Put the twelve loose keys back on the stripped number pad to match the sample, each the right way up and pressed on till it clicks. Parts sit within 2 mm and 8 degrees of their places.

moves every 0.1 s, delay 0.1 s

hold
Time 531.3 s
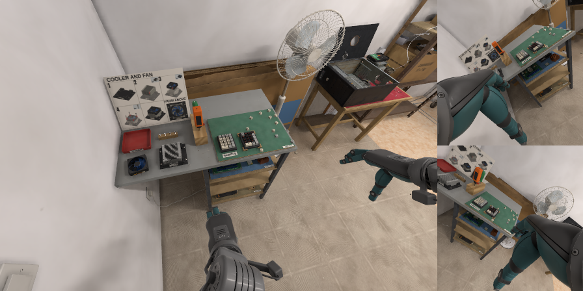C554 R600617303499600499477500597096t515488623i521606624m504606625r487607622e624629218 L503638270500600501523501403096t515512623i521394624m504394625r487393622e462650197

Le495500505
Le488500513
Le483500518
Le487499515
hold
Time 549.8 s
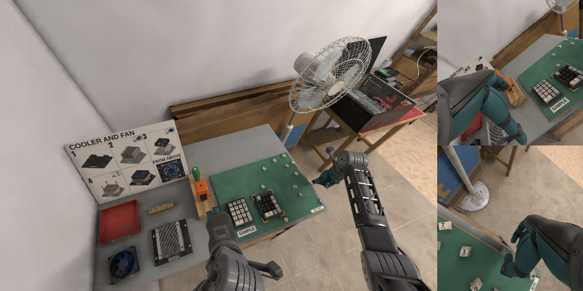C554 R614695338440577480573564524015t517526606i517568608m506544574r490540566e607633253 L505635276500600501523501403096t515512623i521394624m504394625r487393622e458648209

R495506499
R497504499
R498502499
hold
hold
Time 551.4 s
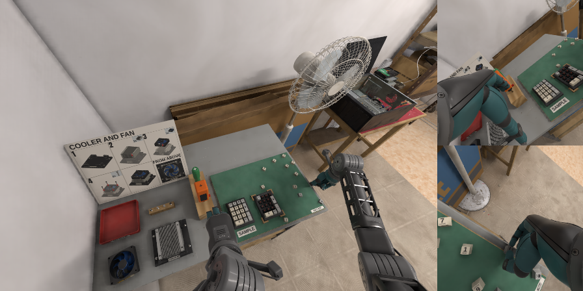C554 R612698338440577480573564524004t517532607i518558609m506543574r490540566e606634253 L505635276500600501523501403096t515512623i521394624m504394625r487393622e458648209

Rt501504497i501495496m500500497r500500497
hold
Rt500504498m500500497r500500497
Rm500500497r500500497
Rm500500497
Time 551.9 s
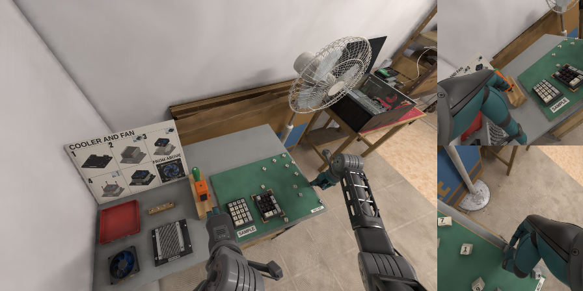C554 R612698338440577480573564524003t518533607i518558608m506544571r490540563e606634252 L505635276500600501523501403096t515512623i521394624m504394625r487393622e458648209

Rm500500497r500500497
hold
R500497500m500500497r500501497
R499494500
R500490500m500500497r500501498
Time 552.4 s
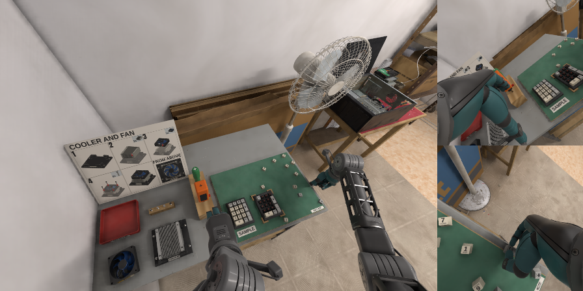C554 R612697338440577480573564524003t518533607i518558608m506544566r490541558e606634252 L505635276500600501523501403096t515512623i521394624m504394625r487393622e458648209

R500488500
R500487500t499504497m500501498r500501498
R500489500
R500492500
R500495500
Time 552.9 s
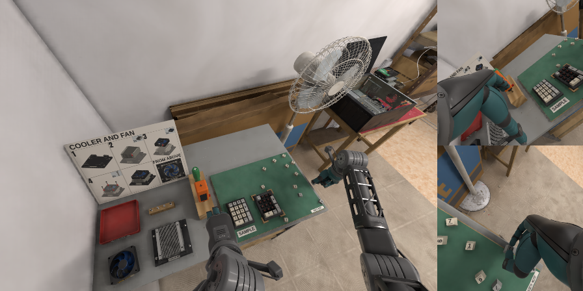C554 R612691338440577480573564524004t518533607i518559608m506545563r490542556e607634252 L505635276500600501523501403096t515512623i521394624m504394625r487393622e458648209

R500497500
hold
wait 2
R498498499
R495496499501500498500
R486493497502500495500
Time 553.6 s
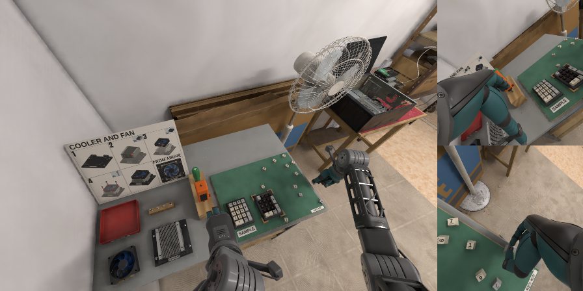C554 R612690338440577480573564524004t518533607i518559608m506545563r490542556e607634252 L505635276500600501523501403096t515512623i521394624m504394625r487393622e458648209

R476492494503500492500
R465492491504500489500
R456493490504500486500
R450495489505500483500
R448498488506500482500e486510488
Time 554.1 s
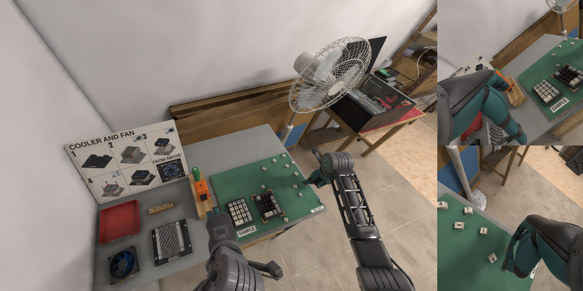C554 R599686334454587485583549528004t518533607i518559608m506545563r490542556e603639244 L505635276500600501523501403096t515512623i521394624m504394625r487393622e458648209

R447500487506500482500e485509492
R448500488506500483500e482508497
R449500489506500484500e479507501
R453500489505500484500e478506505
R461501491504500486500
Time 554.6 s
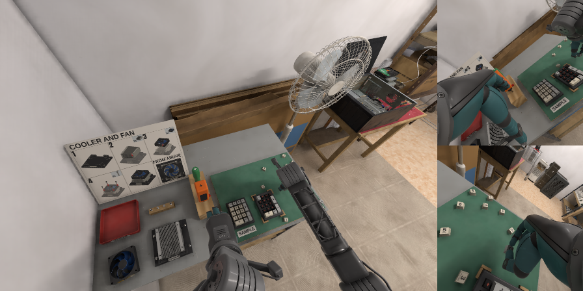C554 R573686329483598495593517531004t518533607i518559608m506545563r490542556e595643241 L505635276500600501523501403096t515512623i521394624m504394625r487393622e458648209

R470502494503500490500
R483503496502500494500
R492502498501500497500
R497501499
R499501500
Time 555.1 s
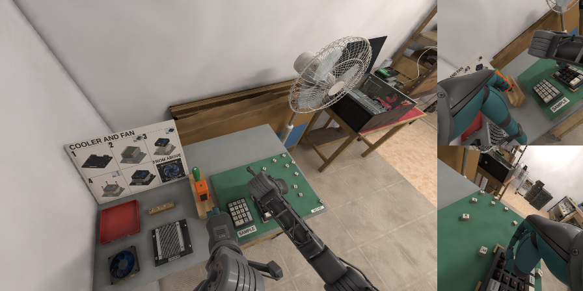C554 R560687326500600500595500532004t518533606i518559608m506545563r490542556e587645242 L505635276500600501523501403096t515512623i521394624m504394625r487393622e458648209

hold
hold
hold
hold
R500502499
R499504499
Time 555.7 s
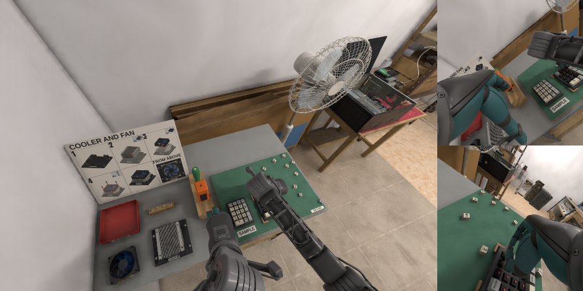C554 R560687326500600500595500532004t518533606i518559608m506545563r490542556e587645242 L505635276500600501523501403096t515512623i521394624m504394625r487393622e458648209

R499506499500499500500
R499507499
R500507499
R499505500
hold
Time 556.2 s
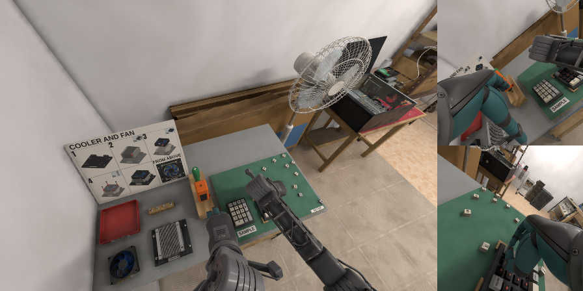C554 R560690325500600500595500533004t518533606i518559608m506545563r490542556e587645242 L505635276500600501523501403096t515512623i521394624m504394625r487393622e458648209

hold
hold
Rt499503498i501496498r500501500
Rt499501499i500498499r500501500
Rt500499500i500501500r500499500
Rt501496501i500503500r500499500
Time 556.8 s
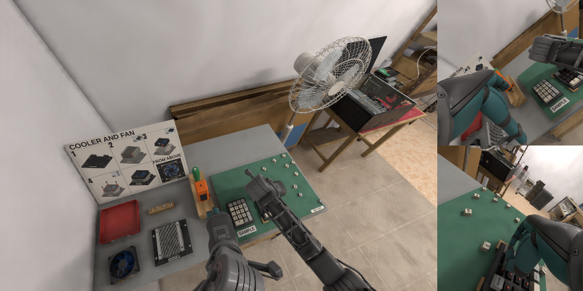C554 R559690325500600500595500533004t517533606i518559608m506545563r490543556e586645242 L505635276500600501523501403096t515512623i521394624m504394625r487393622e458648209

Rt500495501i499505500
Rt500497500i499505500m500499504r500499503
Rm500499507r500499505
Rm500499507r500498506
Rm500500506r500499506
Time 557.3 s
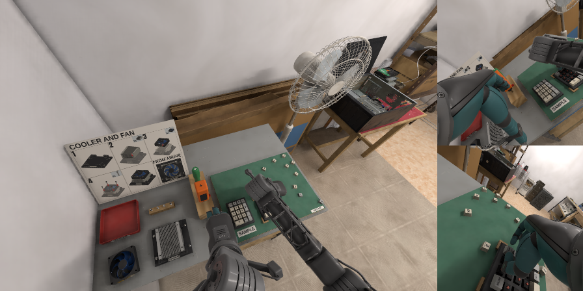C554 R559690325500600500595500533010t517529607i518564608m506544567r490541558e586645242 L505635276500600501523501403096t515512623i521394624m504394625r487393622e458648209

Rm500500504r500500505
Rm500500503
R500498500r500500502
R500495499
R496495498499500501500
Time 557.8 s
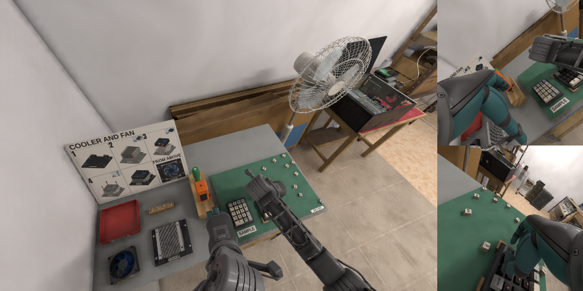C554 R559690325500600500595500533010t517529607i517565608m506543574r490541565e586645242 L505635276500600501523501403096t515512623i521394624m504394625r487393622e458648209

R493497497499500503500
R491500496499500504500
R492502496499500504500
R495504498
R498506500
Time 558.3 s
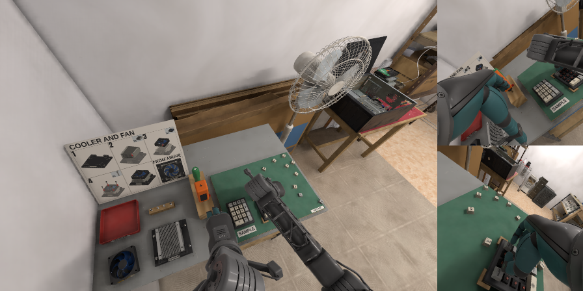C554 R556689323495600499594505533010t517529607i517565608m506543574r490540566e585646241 L505635276500600501523501403096t515512623i521394624m504394625r487393622e458648209

R500506500
R500504500
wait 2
R499503499
R499504499
hold
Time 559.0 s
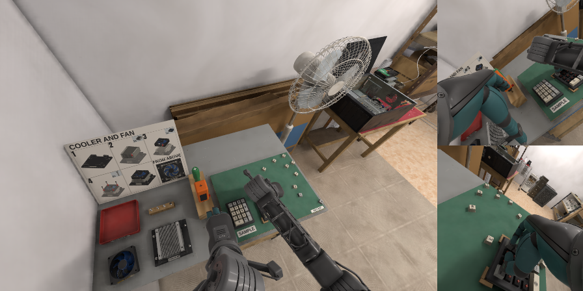C554 R556691324495600499594505532010t517529607i518564607m506543574r490540566e585646240 L505635276500600501523501403096t515512623i521394624m504394625r487393622e458648209

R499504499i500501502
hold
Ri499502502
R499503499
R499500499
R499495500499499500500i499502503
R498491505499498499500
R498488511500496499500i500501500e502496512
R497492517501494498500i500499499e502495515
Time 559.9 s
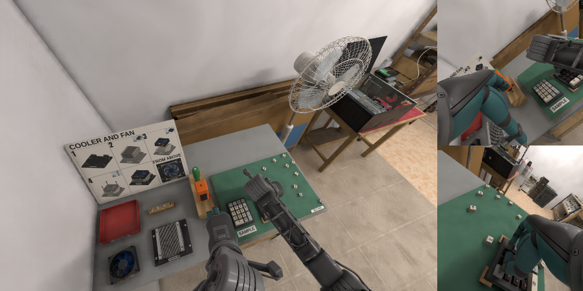C554 R555689324496600498594505534011t517529607i517566610m506543574r490540566e585646241 L505635276500600501523501403096t515512623i521394624m504394625r487393622e458648209

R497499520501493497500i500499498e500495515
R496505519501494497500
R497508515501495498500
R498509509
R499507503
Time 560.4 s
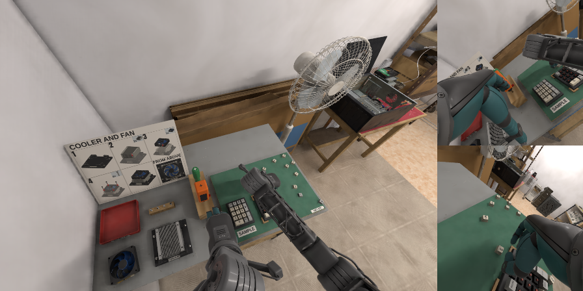C554 R554689333500600499590500543010t517529607i517565608m506543574r490540566e584644248 L505635276500600501523501403096t515512623i521394624m504394625r487393622e458648209

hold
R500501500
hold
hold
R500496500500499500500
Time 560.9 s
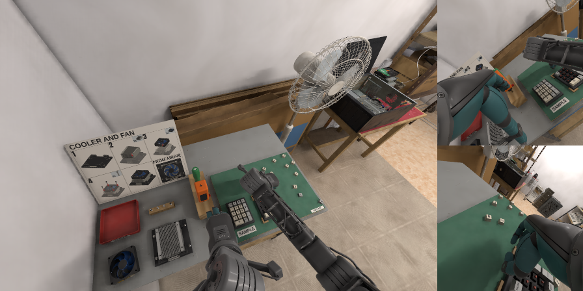C554 R553691334500600500590500544010t517529607i517565608m506543574r490540566e583644249 L505635276500600501523501403096t515512623i521394624m504394625r487393622e458648209

R502492502500498500500
R508489509500495500500
R515490518500491500500
R521494526500486500500
R524499530500483500500
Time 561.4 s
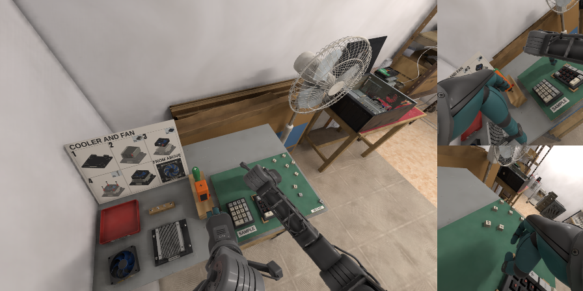C554 R556687338500600500586500551010t517529607i517565608m506543574r490540566e587643250 L505635276500600501523501403096t515512623i521394624m504394625r487393622e458648209

R524505529500484500500
R520508525500486500500
R513510515500491500500
R506508507501496500500e507497502
hold
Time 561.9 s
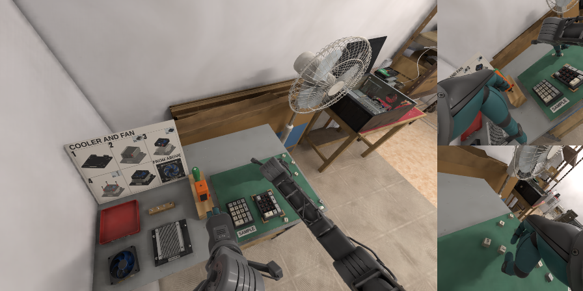C554 R567690351500600499571500571010t517529607i517565608m506543574r490540566e595638254 L505635276500600501523501403096t515512623i521394624m504394625r487393622e458648209

R500502500
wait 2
R500500500
hold
R500501501
R499504503
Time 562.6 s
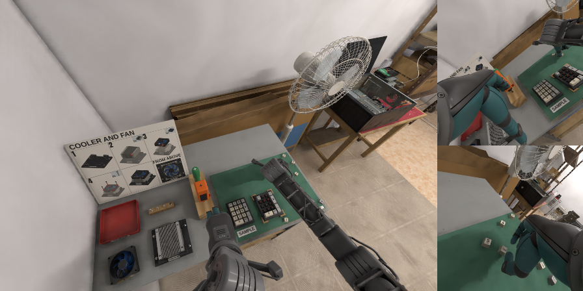C554 R567691351500600500570500571010t517529607i517565608m506543574r490540566e596638254 L505635276500600501523501403096t515512623i521394624m504394625r487393622e458648209

R499507504
R499510504
R499510503
R500509501
R500506500
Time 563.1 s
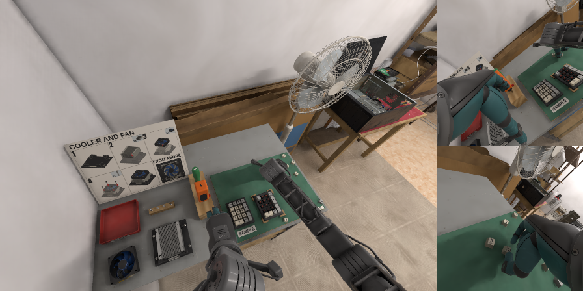C554 R567695353500600500570500571010t517529607i517565608m506543574r490540566e594638255 L505635276500600501523501403096t515512623i521394624m504394625r487393622e458648209

R500503500
hold
hold
hold
Rt500505500i500495500
hold
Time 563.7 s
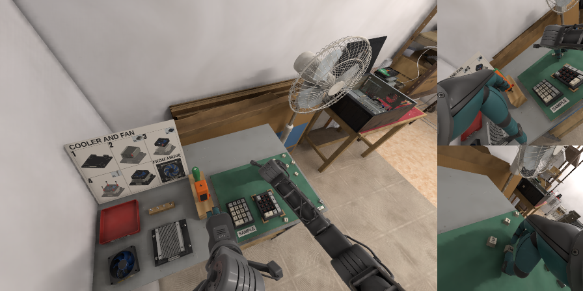C554 R567696353500600500570500571010t517529607i517565608m506543574r490540566e593638255 L505635276500600501523501403096t515512623i521394624m504394625r487393622e458648209

Ri501495500
Ri501495500
Rt500501500i501495500
Rt500498500i500499500
Rt500500498i500498498m500500499r500500499
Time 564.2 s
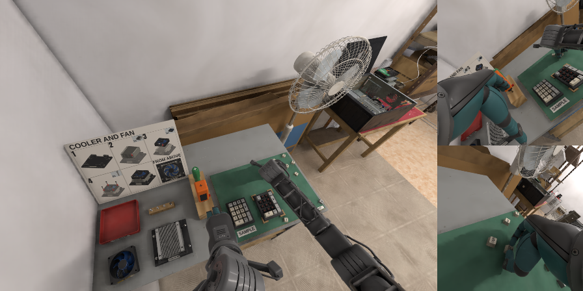C554 R567696353500600500570500571003t517533607i519559608m506543574r490540566e593638255 L505635276500600501523501403096t515512623i521394624m504394625r487393622e458648209

Rt500503497i500497497m500500497r500500497
Rt501505498i501495498
Rm500500497r500500497
R500498500m500500497r500500497
R500496500t500504498m500500497
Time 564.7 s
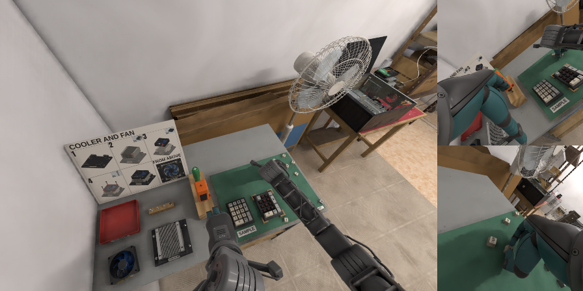C554 R567696353500600500570500571003t518533606i519558608m507543571r490540563e593638255 L505635276500600501523501403096t515512623i521394624m504394625r487393622e458648209

R500491500m500500497r500500497
R500488500
R500487500m500500497r500501497
R500489500
R500493500m500500497r500501498
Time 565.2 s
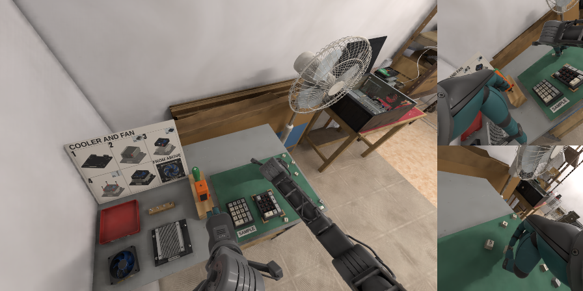C554 R567691353500600500570500571003t518533607i519558608m507543567r490540558e594638255 L505635276500600501523501403096t515512623i521394624m504394625r487393622e458648209

R500497500
hold
Rm500501499r500501499
hold
R500499499500499500500
R500497498500498500500
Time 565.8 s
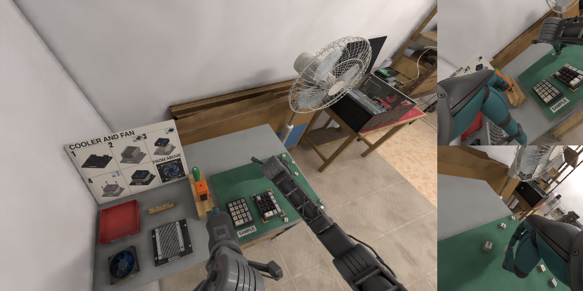C554 R567690353500600500570500571003t518533607i519558608m507544563r490542556e595638255 L505635276500600501523501403096t515512623i521394624m504394625r487393622e458648209

R499495496500494500500
R499493494499488500500
R498493491499482500500
R498495489500475500500e531490487
R497497487500470500500e537486486
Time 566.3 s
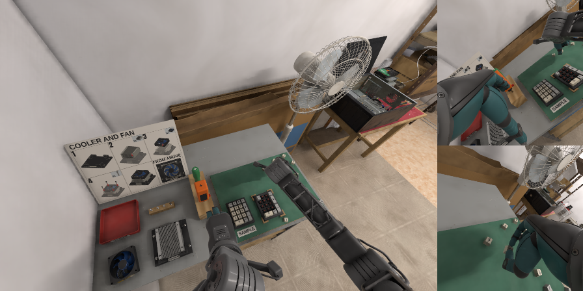C554 R566687350500600500554500584003t518533607i519558608m507544563r490542556e600637252 L505635276500600501523501403096t515512623i521394624m504394625r487393622e458648209

R498499485500468500500
R497500483499467500500
R496500481499466500500
R496500481499466501500
R496501480499466501500
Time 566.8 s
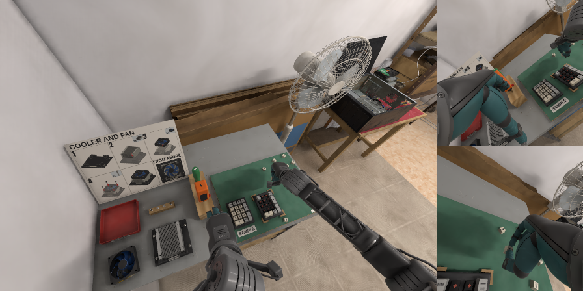C554 R564686341501600500499500600003t518533607i519558608m507544563r490542556e619628246 L505635276500600501523501403096t515512623i521394624m504394625r487393622e458648209

R496501479500466501500
R496500479500466500500
R497500479499466500500
R496500479499466501500
R496500479499466501500
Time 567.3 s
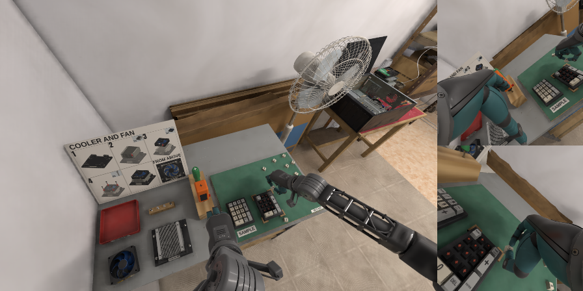C554 R562686331501600500441500581003t518533607i519558608m507544563r490542556e633612246 L505635276500600501523501403096t515512623i521394624m504394625r487393622e458648209

R496500479499467500500
R497500480499467500500
R497501481499466501500
R496500482499466501500
R496500483499466500500
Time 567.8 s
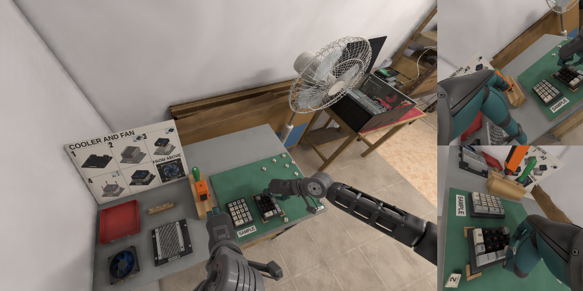C554 R560686320500600500406500534003t518533607i519558608m507544563r490542556e637603250 L505635276500600501523501403096t515512623i521394624m504394625r487393622e458648209

R496500484500466500500
R497500487500468500500
R498500489499472500500
R499501491499477500500
R499502493500484500500
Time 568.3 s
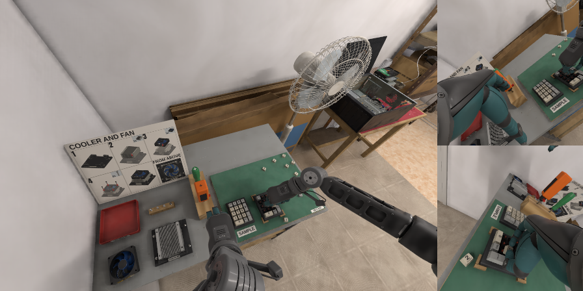C554 R558686313500600500402500479003t518533607i519558608m507544563r490542556e633607254 L505635276500600501523501403096t515512623i521394624m504394625r487393622e458648209

R499503495500492499500
R499503497500497499500
hold
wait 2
R500501501
R501502501500502500500
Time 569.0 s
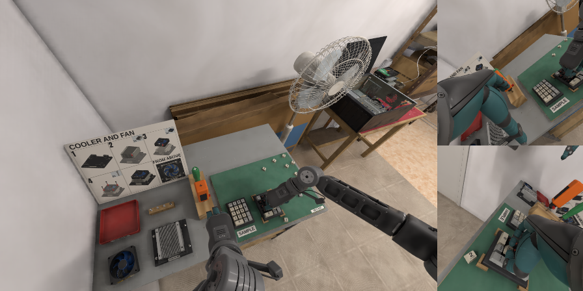C554 R558687311500600500405500468003t518533607i519558608m507544563r490542556e631609255 L505635276500600501523501403096t515512623i521394624m504394625r487393622e458648209

R501503501
R501504501500502500500
R500505501
R500504501
hold
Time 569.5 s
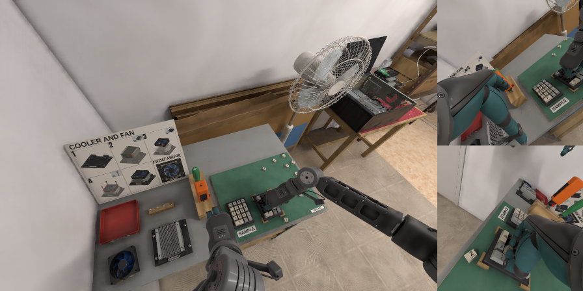C554 R558689311500600500404500471003t518533607i519558608m507544563r490542556e631610255 L505635276500600501523501403096t515512623i521394624m504394625r487393622e458648209

hold
hold
Rt500502499i500497499
Rt499500500i500499500
Rt500498500i500502500
Rt500495501i500505499
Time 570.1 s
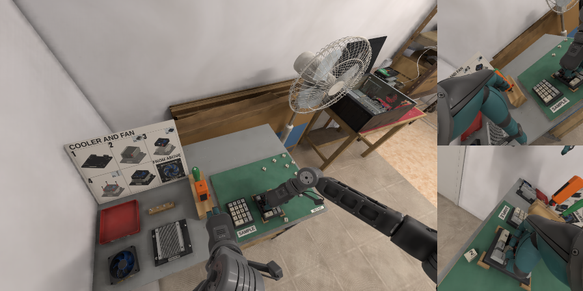C554 R558689311500600500404500471003t518533607i518558609m507544563r490542556e630610255 L505635276500600501523501403096t515512623i521394624m504394625r487393622e458648209

Rt500495500i499507500m500500501r500500501
Rt500498500i499505500m500499505r500499505
Rm500500506r500497506
Rm500500506r500498507
Rm500500506r500499505
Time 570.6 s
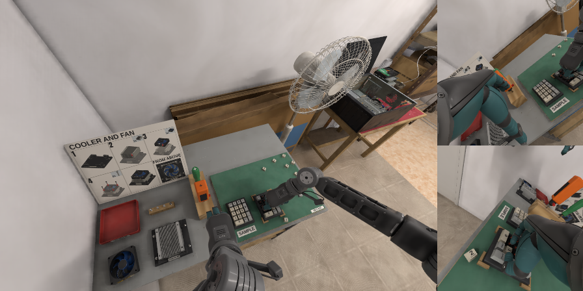C554 R558689311500600500404500471010t517529607i518565608m507544567r490541560e630610255 L505635276500600501523501403096t515512623i521394624m504394625r487393622e458648209

Rm500500505r500500504
R500499500
R500498500
R502497501
R506498502501500498500
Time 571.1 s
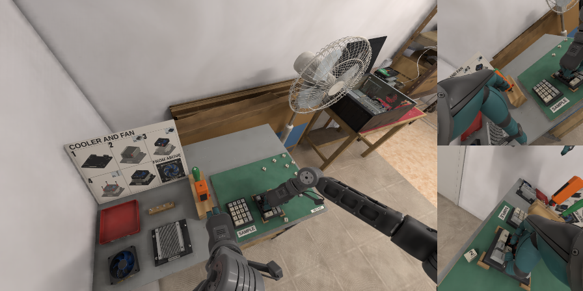C554 R558689311500600500404500471010t517529607i518565608m507544574r490540566e630610255 L505635276500600501523501403096t515512623i521394624m504394625r487393622e458648209

R509499503501500496500
R510500502501500496500
R507503502
R504506501500500499500
R500506500
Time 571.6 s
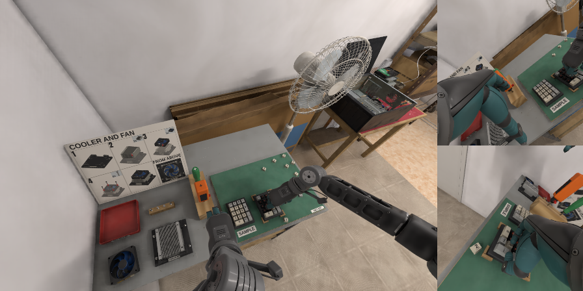C554 R562689312505600502405505470010t517529607i518565608m507544574r490540566e631608255 L505635276500600501523501403096t515512623i521394624m504394625r487393622e458648209

R499504500
R500504500
hold
hold
R501498500
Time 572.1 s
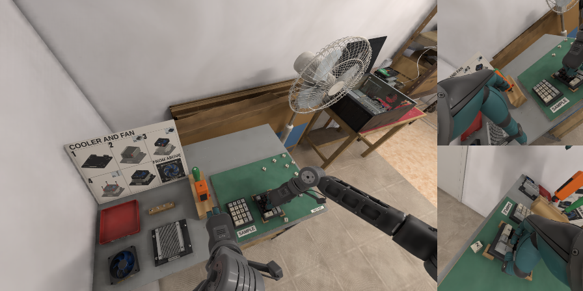C554 R562690313505600501405505470010t517529607i518564607m507544574r490540566e631609255 L505635276500600501523501403096t515512623i521394624m504394625r487393622e458648209

R502493500
R508490503500502500500i499501501
R517489508500503500500
R533493516500506501500
R547497522500508502500i500500499
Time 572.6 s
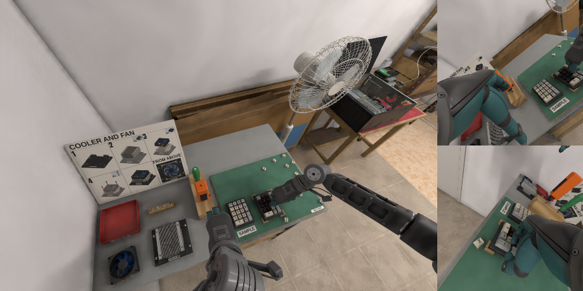C554 R567686315505600501404505473010t517529607i517565608m507544574r490540566e633606255 L505635276500600501523501403096t515512623i521394624m504394625r487393622e458648209

R557500526499509503500
R557501527499509503500e502494502
R544505522500508502500
R530508514500505501500
R514510507
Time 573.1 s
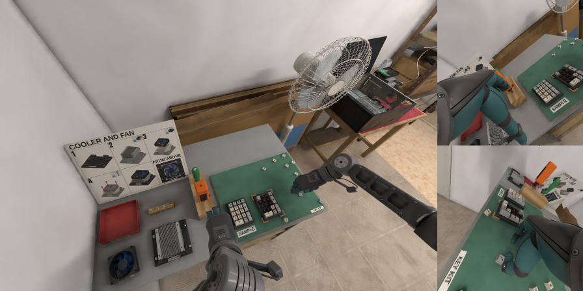C554 R593688327500600500401500488011t517529607i518565607m507544574r490540566e635603254 L505635276500600501523501403096t515512623i521394624m504394625r487393622e458648209

R505508503500501500500
R501505501
hold
hold
hold
R499503498
